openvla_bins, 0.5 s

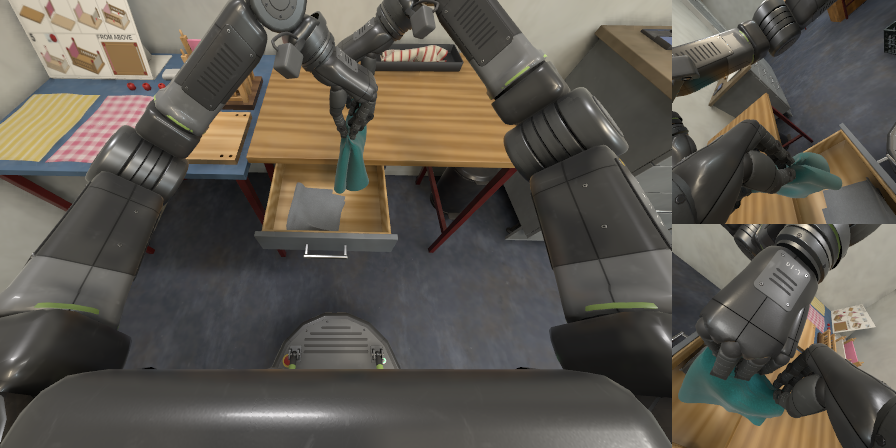R 32 -270 489, -2 46 89, -100 -5 1, 0, tips 15 37 124, 23 50 126, 4 49 126, -13 47 122, -28 49 110. L 31 -182 441, 1 46 89, -100 4 0, 0, tips 14 -33 125, 22 -48 125, 4 -50 126, -13 -47 122, -28 -48 109. Base. Head 0 54. Camera 1288, 0 -49 -87

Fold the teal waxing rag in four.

129 128 128 128 128 128 0 128 128 128 128 128 128 128 128 128 128 128 128 128 128 128 129 128 128 128 128 128 0 128 128 128 128 128 128 128 128 128 128 128 128 128 128 128 111 157 126 128 128
